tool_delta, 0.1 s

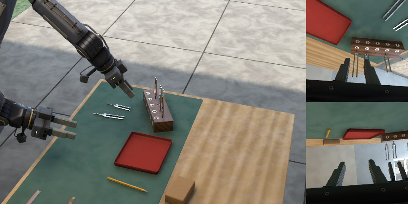R -233 957 1303, 94 33 6, -6 0 100, 50. L -58 917 1478, 57 82 10, -19 1 98, 30. Camera 1084, 1 54 84, 100 -2 0

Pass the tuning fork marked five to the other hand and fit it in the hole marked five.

done
